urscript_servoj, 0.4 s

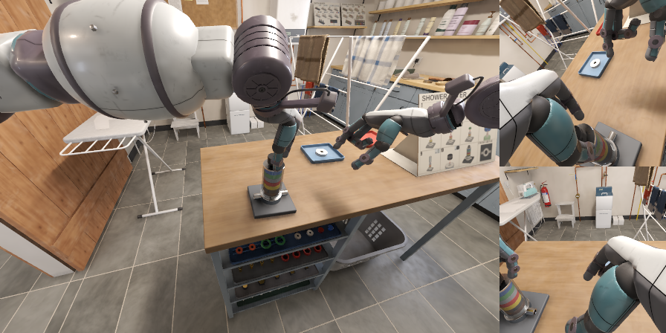R joints 112 86 -67 124 -83 50 -132, 634 -299 1033, -2 57 -82, 100 4 0, 49, tips 22 10 153, 22 105 155, 8 54 93. L joints 139 28 -88 121 72 -76 67, 618 -110 1033, 0 1 -100, -87 49 0, 26, tips 21 -26 153, 22 -90 155, 8 -54 93. Torso joints 322. Base. Camera 254 -7 1285, 80 -4 -60, -5 -100 0
servoj([1.9514, 1.4991, -1.1647, 2.1602, -1.4541, 0.8806, -2.3115]) # right
rq_move(150) # right
set_thumb([0.022, 0.010, 0.153]) # right
set_index([0.022, 0.105, 0.155]) # right
set_middle([0.008, 0.054, 0.093]) # right
servoj([2.4175, 0.4954, -1.5316, 2.1092, 1.2515, -1.3252, 1.1749]) # left
rq_move(200) # left
set_thumb([0.021, -0.026, 0.153]) # left
set_index([0.022, -0.090, 0.155]) # left
set_middle([0.008, -0.054, 0.093]) # left
set_torso([0.322])
set_base([0.000, 0.000, 0.0000])

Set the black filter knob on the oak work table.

servoj([1.9517, 1.4986, -1.1645, 2.1613, -1.4555, 0.8814, -2.3098]) # right
set_thumb([0.022, 0.011, 0.153]) # right
set_index([0.022, 0.105, 0.154]) # right
servoj([2.4130, 0.5257, -1.5255, 2.1144, 1.2579, -1.3197, 1.1503]) # left
rq_move(199) # left
set_index([0.021, -0.089, 0.155]) # left
set_middle([0.008, -0.054, 0.092]) # left
set_base([0.000, 0.000, 0.0001])
